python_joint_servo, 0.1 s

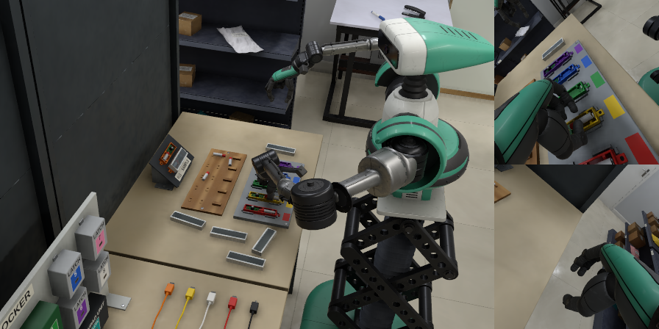R joints 63 96 -64 117 73 -48 28, 459 -409 956, 0 0 -100, 100 0 0, 40, tips 15 20 125, 24 75 126, 7 75 125, -10 41 66, -21 39 60. L joints 92 53 -107 116 101 -41 -37, 385 64 870, 0 0 -100, -3 100 0, 6, tips 18 -32 106, 18 -62 110, 7 -44 65, -10 -42 58, -21 -41 52. Torso joints 265. Base. Camera 194 1429 1946, 16 -80 -57, -97 -24 6
right.servo_j([1.094, 1.680, -1.122, 2.034, 1.279, -0.840, 0.496])
right.gripper.move(0.040)
right.move_thumb(0.015, 0.020, 0.125)
right.move_index(0.024, 0.075, 0.126)
right.move_middle(0.007, 0.075, 0.125)
right.move_ring(-0.010, 0.041, 0.066)
right.move_little(-0.021, 0.039, 0.060)
left.servo_j([1.612, 0.931, -1.863, 2.022, 1.767, -0.715, -0.640])
left.gripper.move(0.006)
left.move_thumb(0.018, -0.032, 0.106)
left.move_index(0.018, -0.062, 0.110)
left.move_middle(0.007, -0.044, 0.065)
left.move_ring(-0.010, -0.042, 0.058)
left.move_little(-0.021, -0.041, 0.052)
torso.move(0.265)
base.move(0.000, 0.000, 0.000)

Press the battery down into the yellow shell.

right.servo_j([1.093, 1.679, -1.123, 2.034, 1.278, -0.840, 0.496])
right.move_index(0.024, 0.074, 0.126)
right.move_middle(0.007, 0.074, 0.126)
left.servo_j([1.631, 0.908, -1.886, 2.017, 1.769, -0.699, -0.625])
left.gripper.move(0.004)
left.move_thumb(0.018, -0.033, 0.106)
left.move_index(0.018, -0.061, 0.108)
left.move_middle(0.007, -0.044, 0.071)
left.move_ring(-0.010, -0.039, 0.062)
left.move_little(-0.021, -0.039, 0.057)
